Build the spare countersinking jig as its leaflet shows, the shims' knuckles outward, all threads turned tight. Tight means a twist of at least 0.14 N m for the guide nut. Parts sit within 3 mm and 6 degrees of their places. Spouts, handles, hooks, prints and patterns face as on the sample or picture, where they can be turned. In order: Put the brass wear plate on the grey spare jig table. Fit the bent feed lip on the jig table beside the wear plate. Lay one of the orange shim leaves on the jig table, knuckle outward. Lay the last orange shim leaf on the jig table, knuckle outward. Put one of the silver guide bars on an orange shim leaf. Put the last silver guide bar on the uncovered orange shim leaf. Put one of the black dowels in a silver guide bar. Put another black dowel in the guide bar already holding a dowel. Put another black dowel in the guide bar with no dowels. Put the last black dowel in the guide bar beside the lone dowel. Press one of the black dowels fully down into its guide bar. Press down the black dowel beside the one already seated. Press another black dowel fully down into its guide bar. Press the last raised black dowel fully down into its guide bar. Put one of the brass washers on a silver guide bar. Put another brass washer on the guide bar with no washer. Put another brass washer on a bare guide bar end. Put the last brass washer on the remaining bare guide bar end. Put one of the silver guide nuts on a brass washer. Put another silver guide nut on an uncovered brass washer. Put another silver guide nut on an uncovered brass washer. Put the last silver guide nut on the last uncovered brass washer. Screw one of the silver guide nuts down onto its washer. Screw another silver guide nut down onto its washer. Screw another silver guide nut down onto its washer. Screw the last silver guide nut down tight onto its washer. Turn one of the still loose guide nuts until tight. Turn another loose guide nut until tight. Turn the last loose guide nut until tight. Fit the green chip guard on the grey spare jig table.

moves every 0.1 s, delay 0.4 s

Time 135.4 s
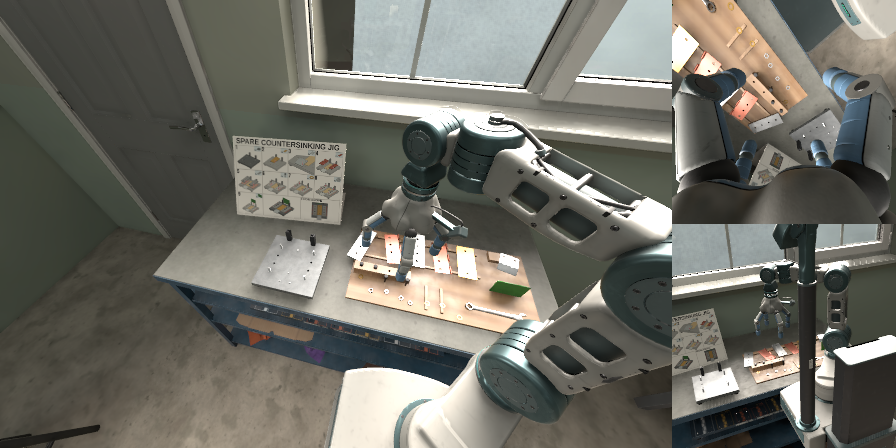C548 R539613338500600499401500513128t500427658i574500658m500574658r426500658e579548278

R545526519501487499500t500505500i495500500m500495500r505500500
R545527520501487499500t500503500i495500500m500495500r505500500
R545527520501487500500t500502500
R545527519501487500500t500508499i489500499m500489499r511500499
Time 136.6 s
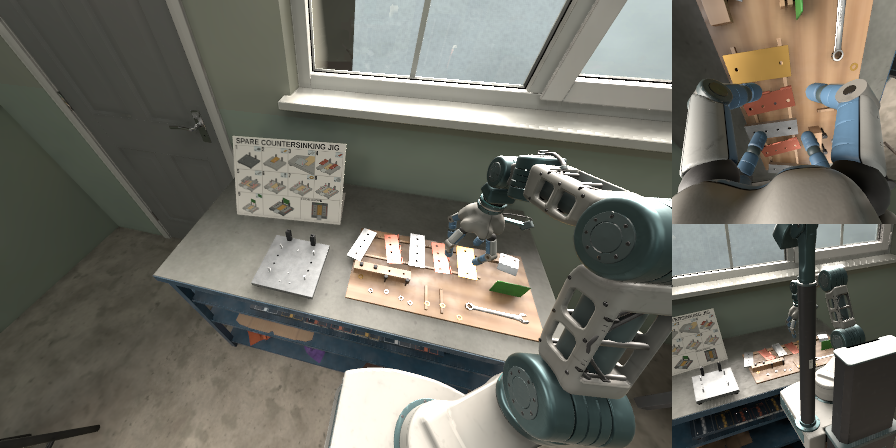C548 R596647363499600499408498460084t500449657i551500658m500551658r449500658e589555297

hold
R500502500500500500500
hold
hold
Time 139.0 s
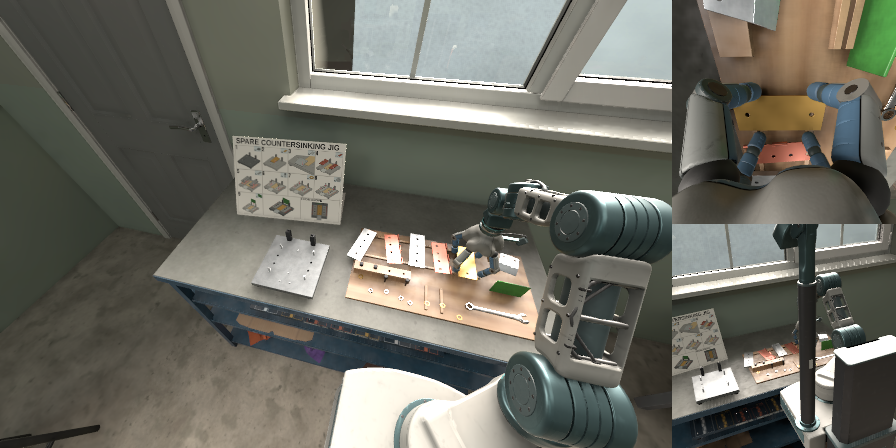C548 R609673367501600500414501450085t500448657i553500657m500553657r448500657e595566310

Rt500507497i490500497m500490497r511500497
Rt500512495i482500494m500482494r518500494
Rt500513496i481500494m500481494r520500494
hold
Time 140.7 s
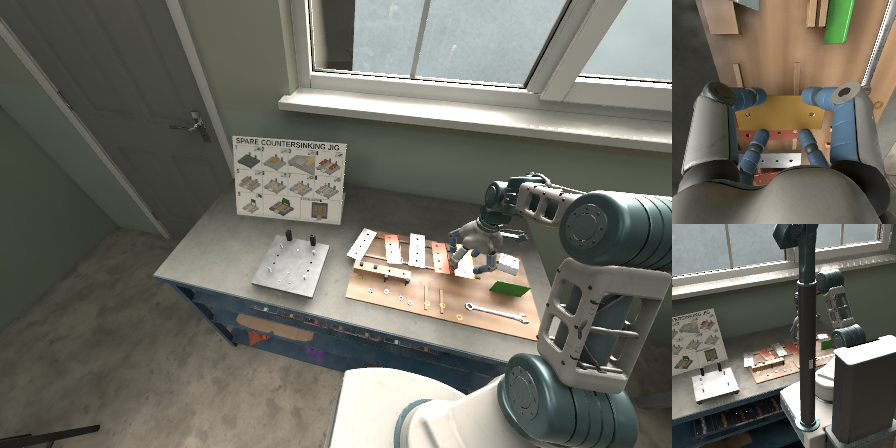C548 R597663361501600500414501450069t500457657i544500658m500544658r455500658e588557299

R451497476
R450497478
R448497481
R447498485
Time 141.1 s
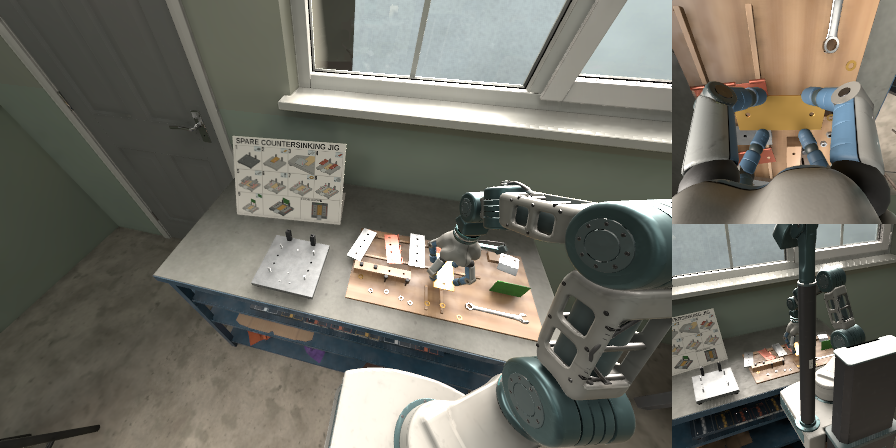C548 R577661349501600500414501450069t500457657i544500658m500544658r455500658e582552291

R446498490
R446497495
R445497500
R445497504
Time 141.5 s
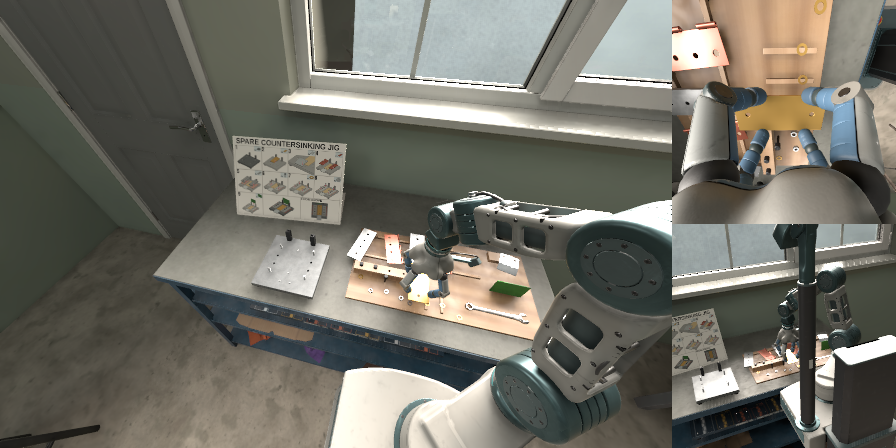C548 R558660341501600501414501449069t500457657i544500658m500544658r455500658e577551288

R446497508
R447497511e471510521
R447497516500499501500e469512522
R448498519e467513523
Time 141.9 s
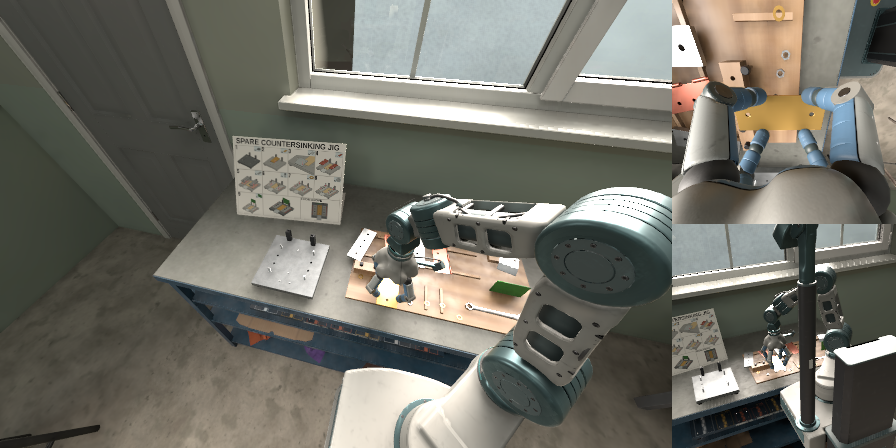C548 R532659339501600500414501449069t500457657i544500658m500544658r455500658e565551294

R449498522
R451498523
R451497524
R451498524
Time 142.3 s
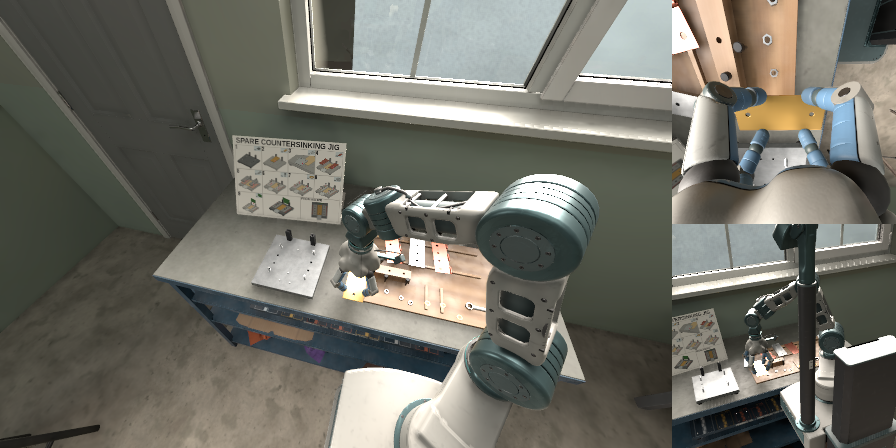C548 R512658343501600500414500449069t500457657i544500658m500544658r455500658e555554301

R451500524
R452502523
R458506520
R466511516
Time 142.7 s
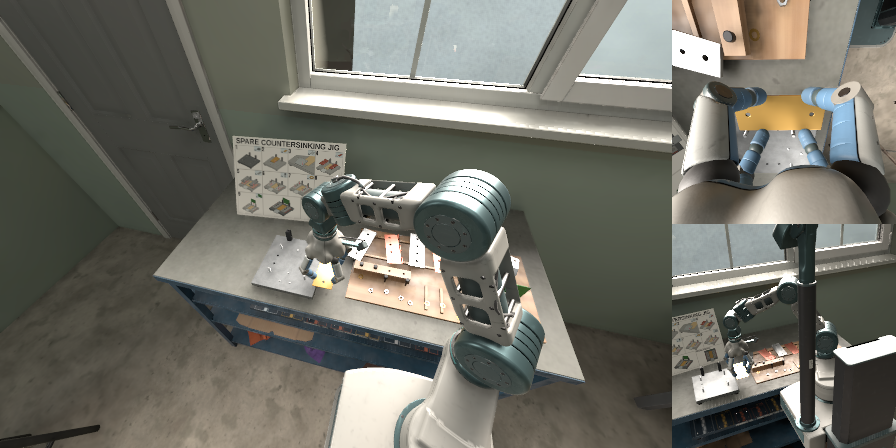C548 R490657353501600499414500448069t500457657i544500658m500544658r455500658e540560311

R480513510
R490513505
R497508502
hold
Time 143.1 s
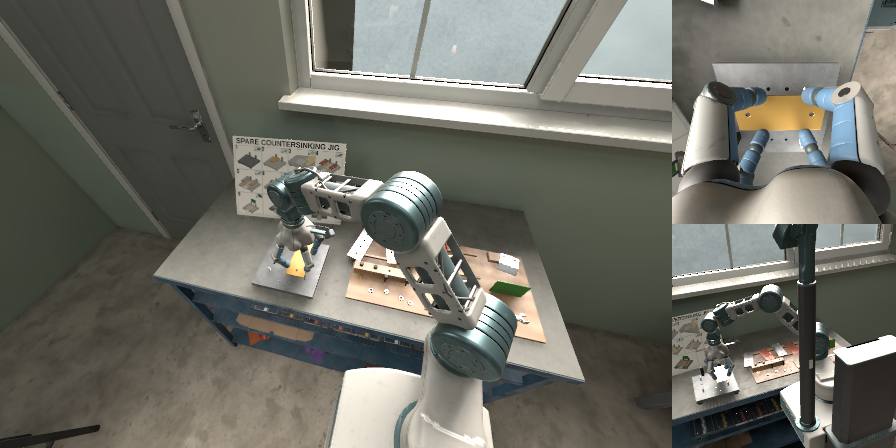C548 R471659362501600499414500448069t500457657i544500658m500544658r455500658e523568320

hold
hold
hold
hold
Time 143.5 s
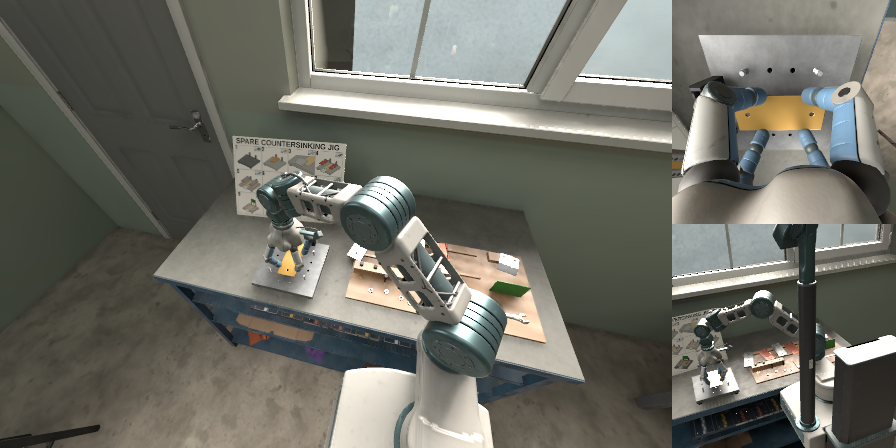C548 R464664365500600500414500448069t500457657i544500658m500544658r455500658e517573324

hold
R500500500
R499502502
R499503503500501500500
R499504502
R500505501
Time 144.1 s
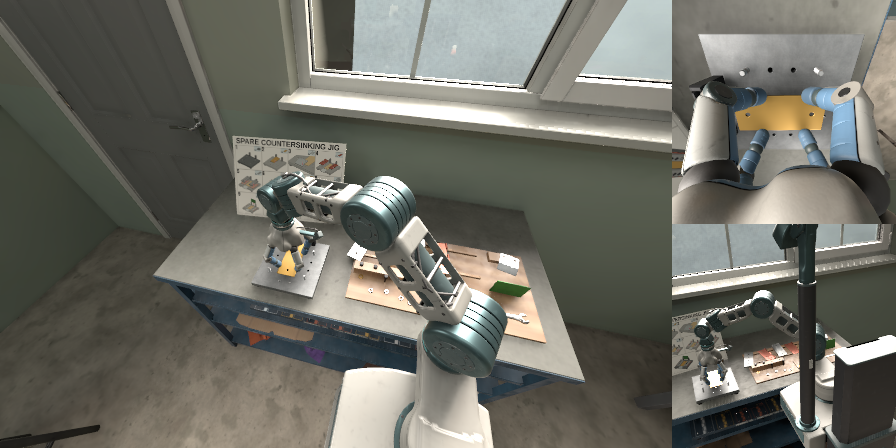C548 R464664365500600500414500448069t500457657i544500658m500544658r455500658e517572324

R500505500
R501505500
R500505500
R500505500
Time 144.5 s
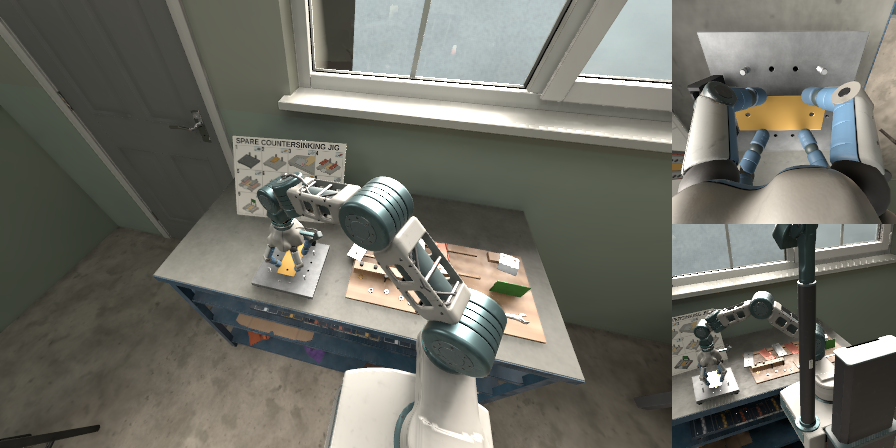C548 R464666366500600500414500449069t500457657i544500658m500544658r455500658e516574324

R500505500
R501505499
R501504499
hold
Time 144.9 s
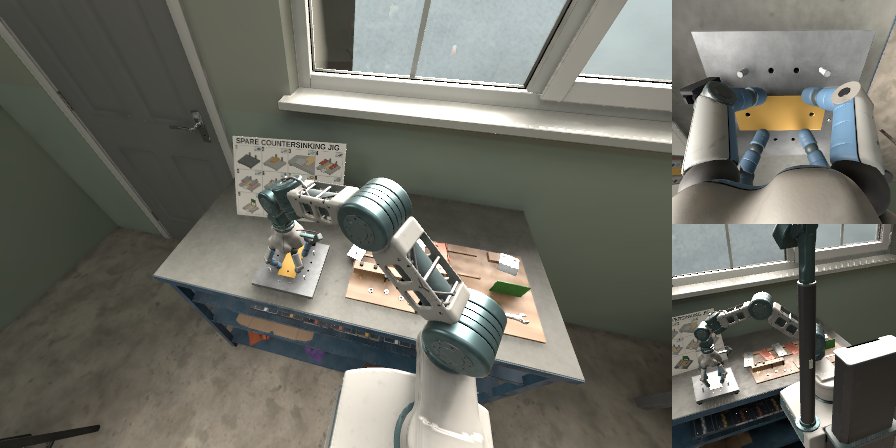C548 R464668366500600500414500449069t500457657i544500658m500544658r455500658e516574325

R500499500
hold
hold
hold
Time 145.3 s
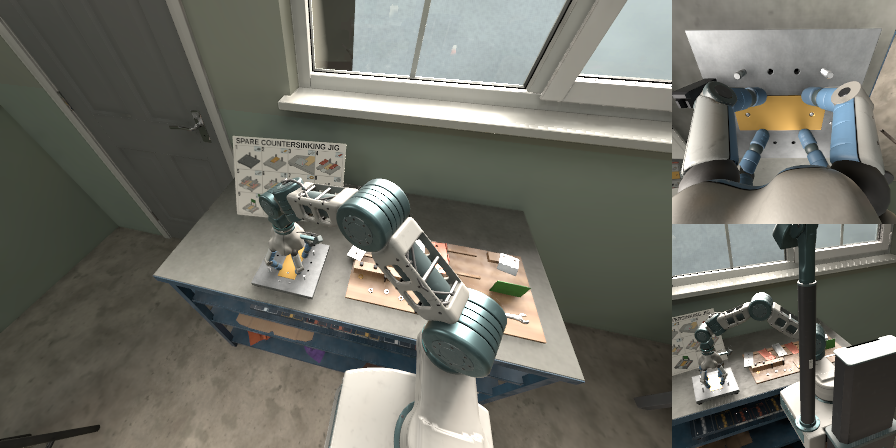C548 R464670366500600500414500449069t500457657i544500657m500544658r455500658e515575325

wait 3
R500500500t500511497i484500495m500484495r517500495
Rt500503499i493500498m500493498r508500498
Rt500496500i503500500m500502500r498500500
Rt500494500i505500500m500505500r495500500
Rt500493501i506500500m500506500
Rt500496500r495500500
Rt500499500i502500500m500502500r498500500
hold
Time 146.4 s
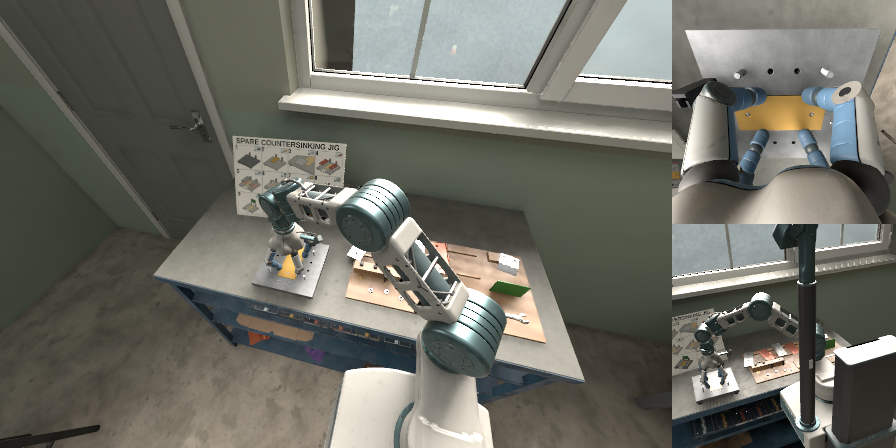C548 R464670366500600500414500449070t500455657i545500657m500545657r455500657e515575325

hold
R501492500t500507500i493500500m500493500r507500500
R502482500501501500500t500512500i488500500m500488500r512500500
R507471500501503499500t500512500i488500500m500488500r512500500
R513464499501504499500t500502499i496500499m500496499r505500499
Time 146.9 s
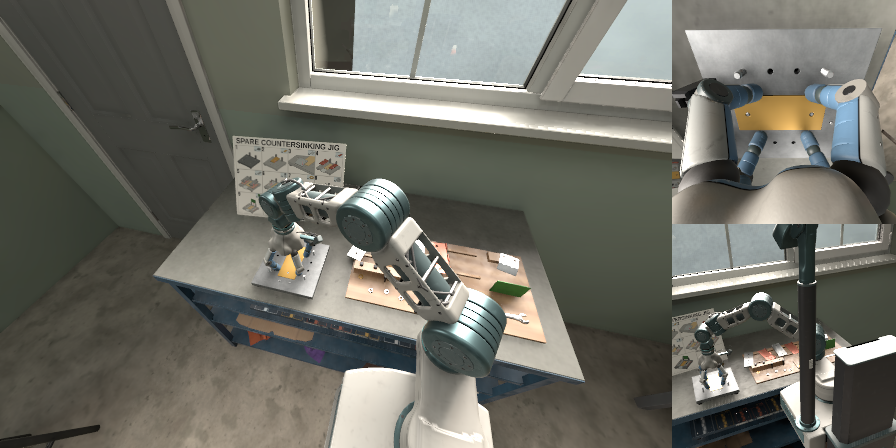C548 R464670366500600500414500449080t500450657i549500657m500550657r450500658e515575325

R526463499501506500500t500506498i490500497m500490497r511500497
R539465500501507500500t500502499i497500499m500497499r504500499
R548472500501507499500t500508499i490500498m500490498r510500498
R552480499502507499500t500509498i487500496m500487496r513500496
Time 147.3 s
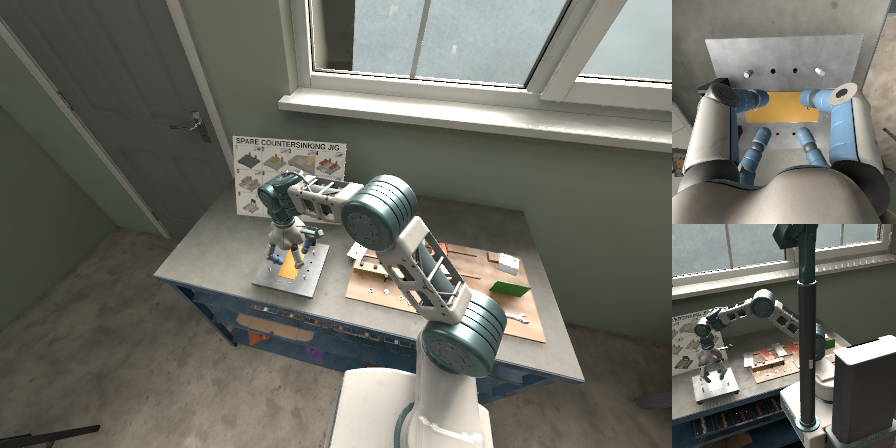C548 R466661366501600501413501451058t500462657i539500657m500539657r461500658e518572323

R554488499502508499500t500499501i500500501m500500501r500500501
R556492499502509499500t500496502i506500503m500506503r493500503
R556495500502509499500i510500504
R556498499502509499500i506500502m500506502r494500502
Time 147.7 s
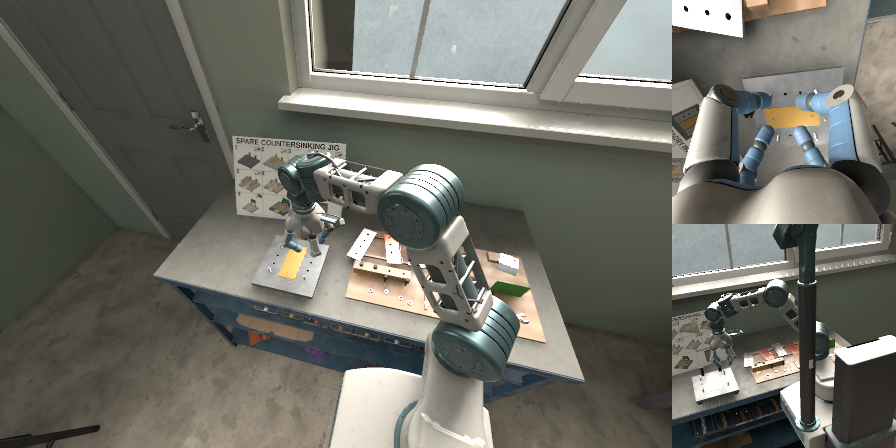C548 R486647366501600504408502462043t500468656i530500655m500530655r470500655e535560316

R556500499502510499500
R556502499502510499500
R556503500502510499500
R556503500503510500500
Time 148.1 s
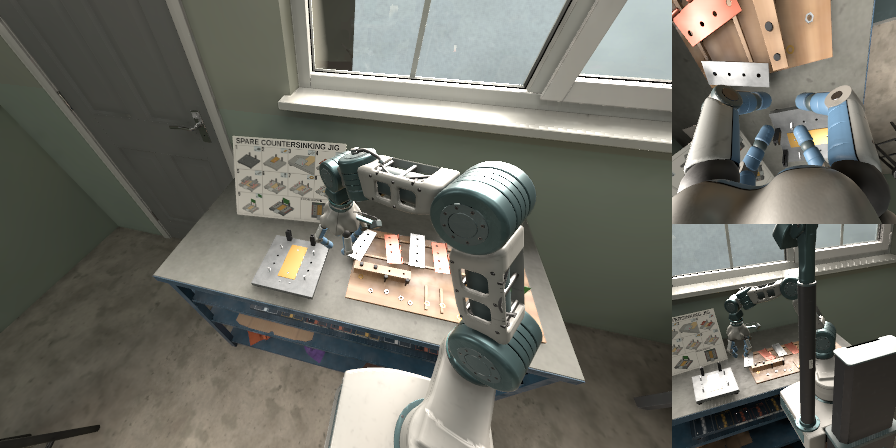C548 R509644366502600507403504474052t500464657i535500657m500535658r465500658e551555308

R556504499503510500500
R557504499503510500500
R557504499502510499500
R556504500503510500500
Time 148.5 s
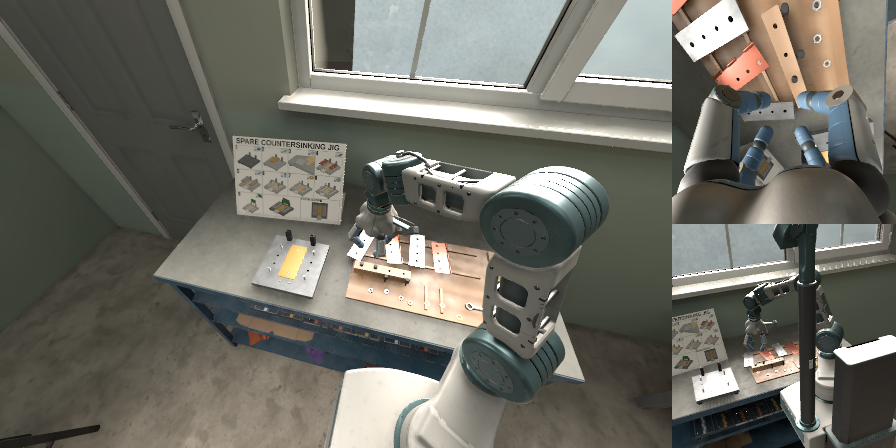C548 R534646366504599510401505489053t500464657i536500658m500536658r464500658e563552301

R555504500503510500500
R556504499503510500500e521502488
R556504499503510500500e521503489
R556504499503510500500
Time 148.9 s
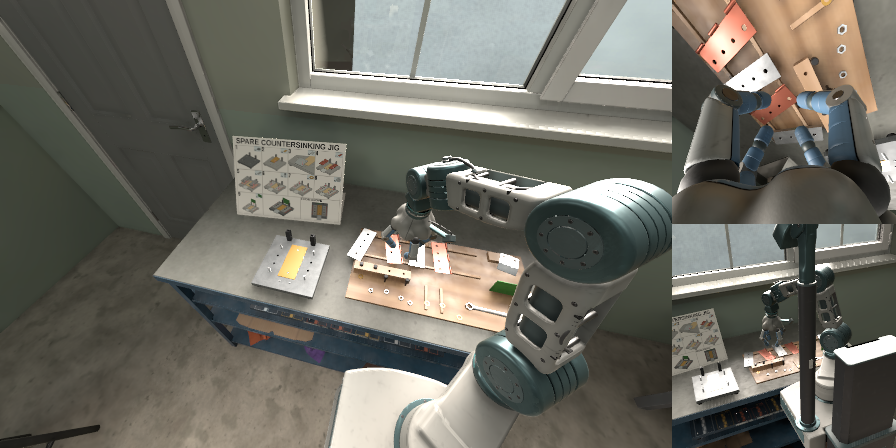C548 R555647366505599513400505502053t500464657i536500658m500536658r464500658e571551296

R556503499503509500500
R556504500503509501500
R557504499503509501500
R556504499503509500500
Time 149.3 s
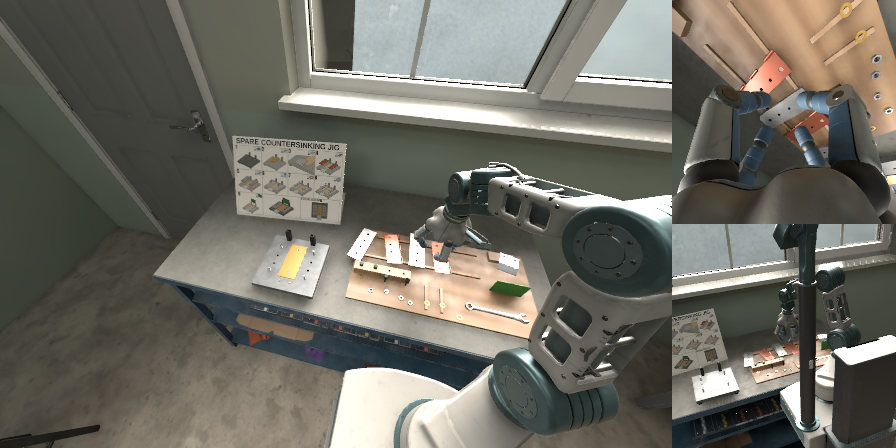C547 R579649366507598517402504517053t500464657i536500658m500537658r464500658e580551292

R555504499503509500500
R556504500503508501500
R556504500503507501500
R555505499503507500500
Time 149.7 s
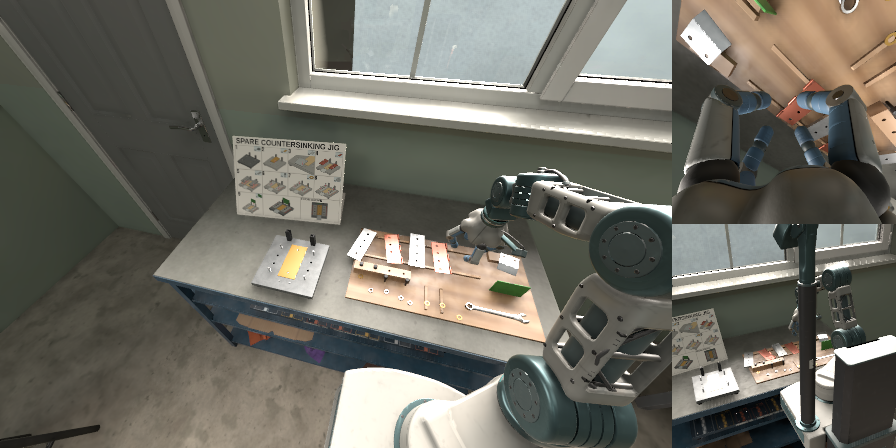C548 R603651365508598520405502530053t500464657i536500658m500537658r464500658e587552290

R548506499502506500500
R541508500502505500500
R527510500502504500500
R515510500
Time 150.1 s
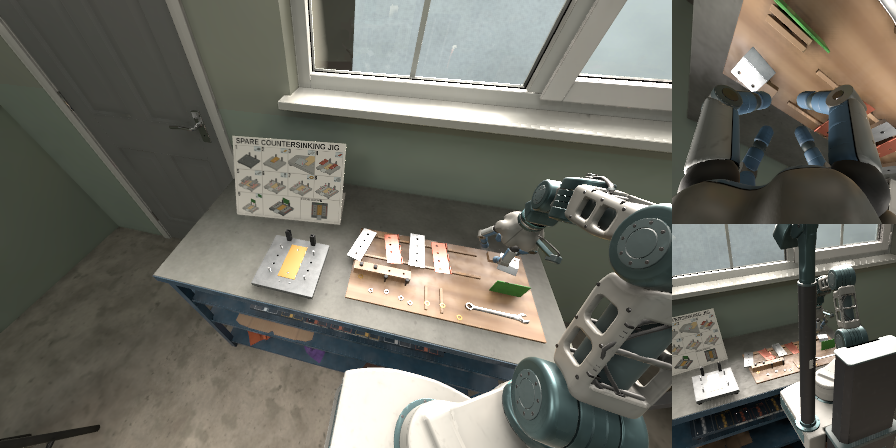C548 R629653365509597523409499542053t500464657i536500658m500537658r464500658e599556291

R506506500
hold
hold
hold
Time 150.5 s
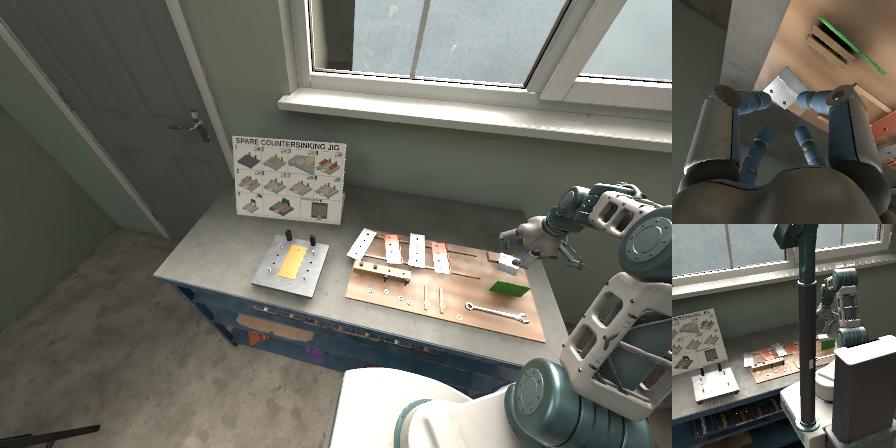C548 R641656365510597524412497547053t500464657i536500658m500537658r464500658e604559293

hold
hold
hold
R500507500
R500515500
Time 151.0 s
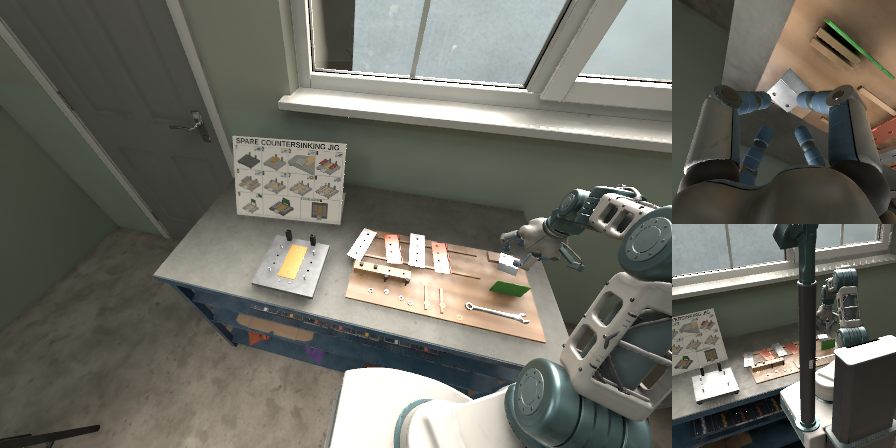C548 R642657365510596524412498547053t500464657i536500658m500537658r464500658e605559294

R500520499500500499500
R500521499
R500520499
R500517500e505508504
R500512500
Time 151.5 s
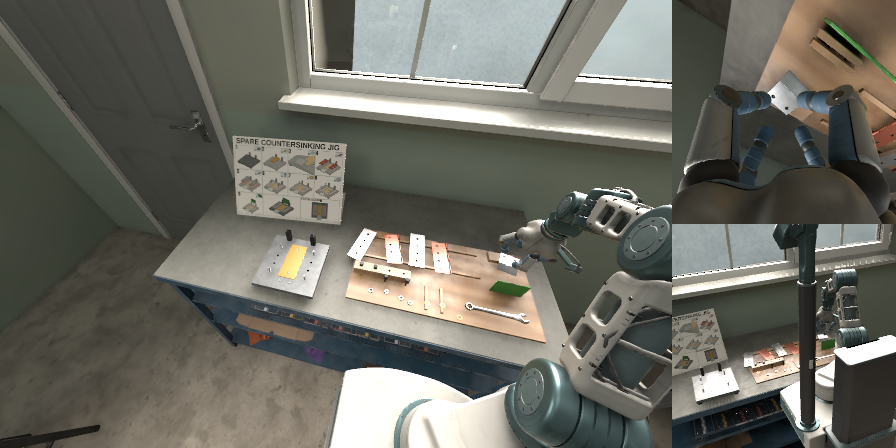C548 R642660365510596524412498547053t500464657i536500658m500537658r464500658e606560295

R500508500
hold
R499502500
hold
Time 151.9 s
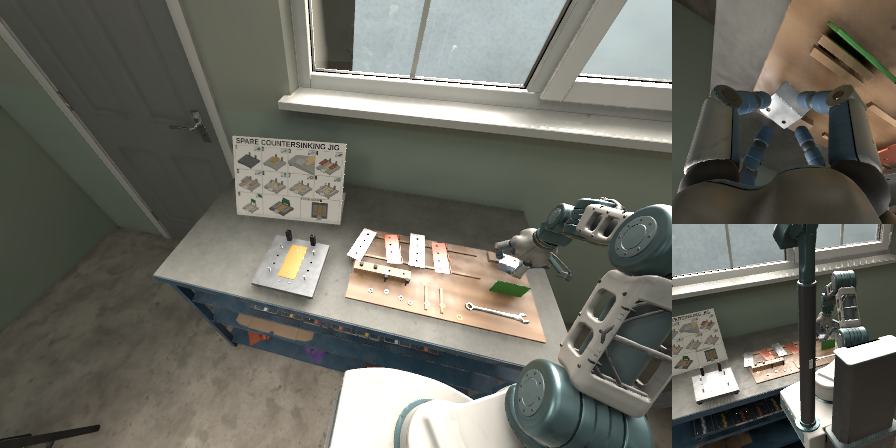C548 R643669365511596524412498547053t500464657i536500658m500537658r464500658e608563298

hold
Rt500506500i494500500m500494500r507500500
Rt500505500i496500500m500496500r504500500
Rt500504499i493500498m500493498r507500498
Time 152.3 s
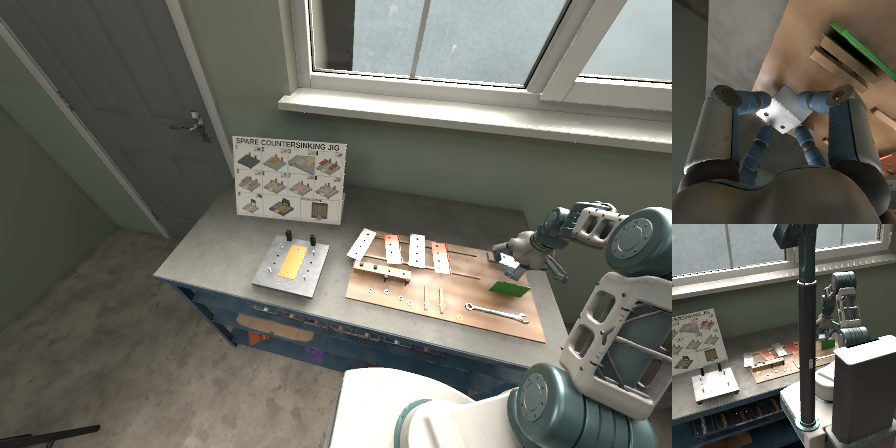C548 R643671365511596524412498547053t500464657i536500658m500536658r464500658e608564298

Rt500508498i488500496m500487496r513500496
Rt500505500i496500500m500495500r505500500
Rt500503501i498500501
Rt500498501i500500502m500503501r500500502
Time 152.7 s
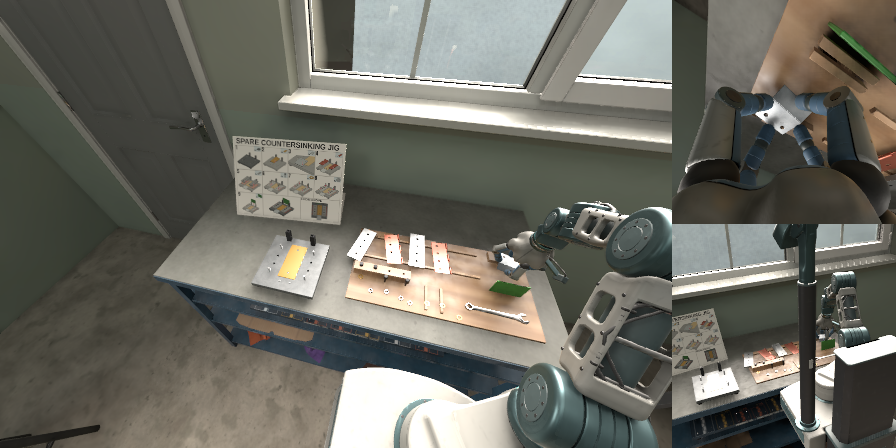C548 R642671365511596524412498547045t500469657i533500658m500533658r468500658e608564298

Rt500497500i498500501
Rt500504499i498500499m500496499r503500499
Rt500509497i493500496m500489496r509500496
Rt500513496i488500494m500483494r514500494
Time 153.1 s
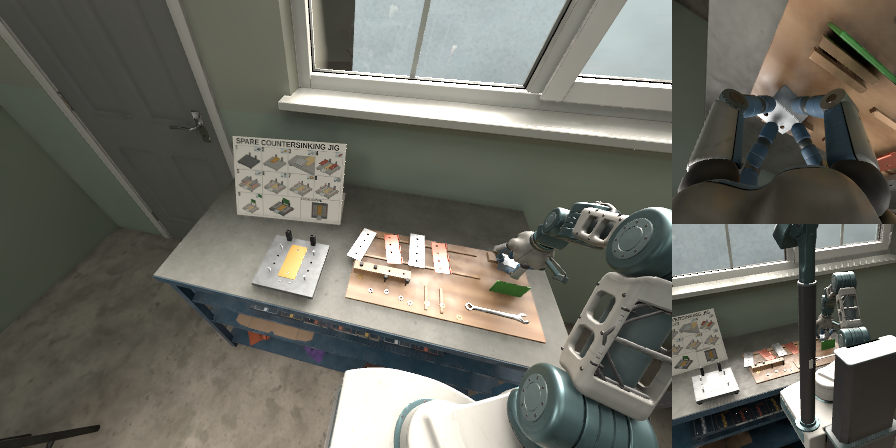C548 R642671365511596524412498547037t500472658i527500657m500528657r474500657e608564298

Ri489500495r512500494
hold
Ri497500499r502500498
hold
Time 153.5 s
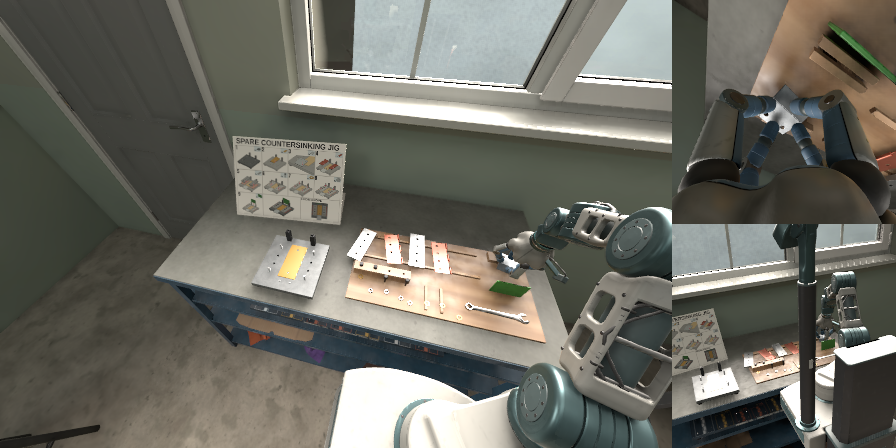C548 R642671365511596524412498547037t500472657i521500654m500529657r482500655e608564298

hold
R500492500
R498482500
R488474499500499500500
R476471497
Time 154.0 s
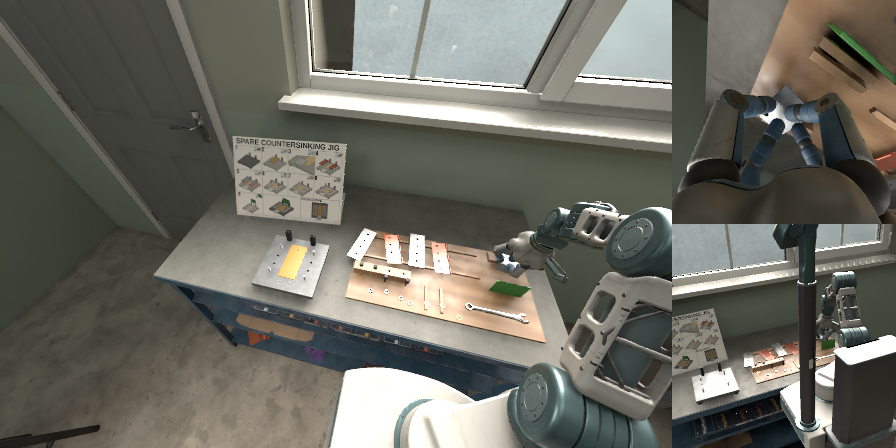C548 R642671365511596524412498547037t500473658i514500651m500529658r488500651e608564298

R461475496499499500500
R450482494499498500500
R445490494499498500500
R444494494499498500500
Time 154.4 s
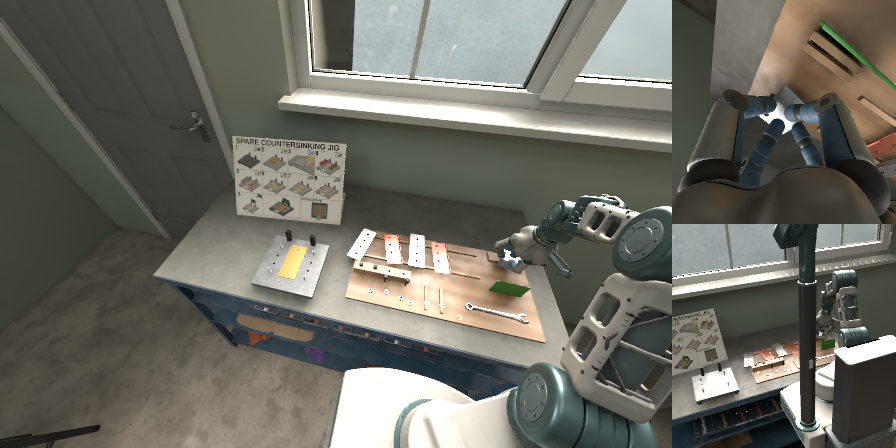C548 R637662364511596525411498546037t500473658i514500651m500529658r488500651e604559294

R444498494498498500500
R443500494498498501500
R443500494498498501500
R443500493499498501500
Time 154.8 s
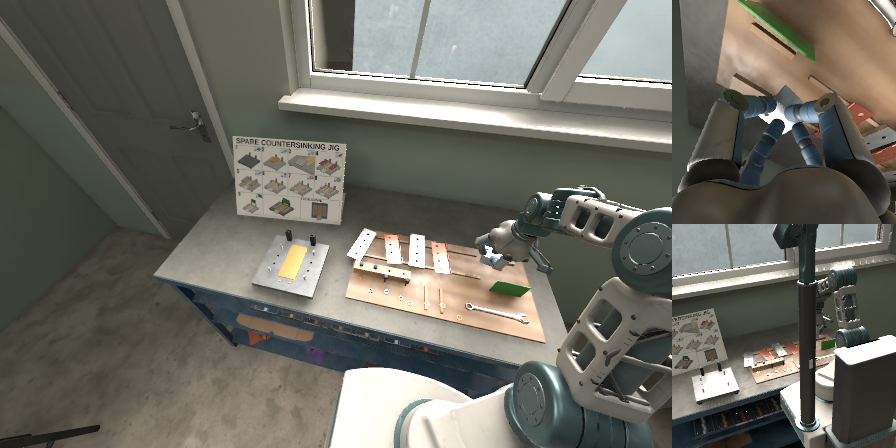C548 R618656362511596524410499544037t500473658i514500651m500529658r488500651e595554289

R443500493499497501500
R443500494
R443500494498498500500
R443500494498497500500
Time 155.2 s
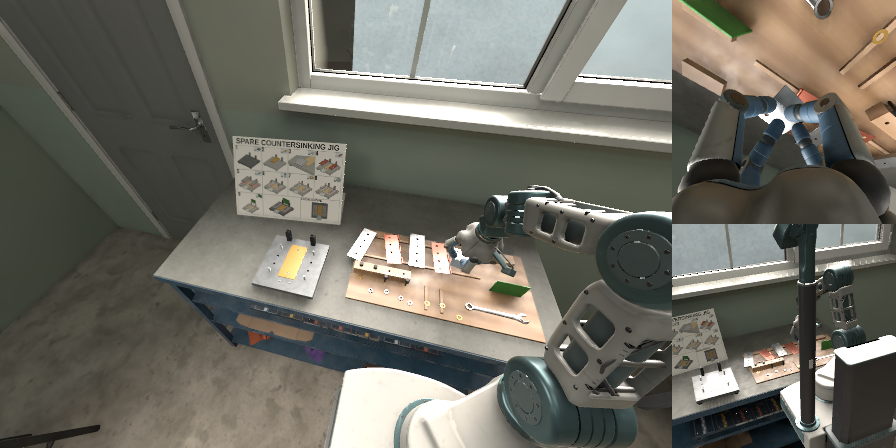C548 R591656359510597522409499541037t500473658i514500651m500529658r488500651e584551286

R443500494498497501500
R444500493499497501500
R444500493499497501500
R443500493e480504511
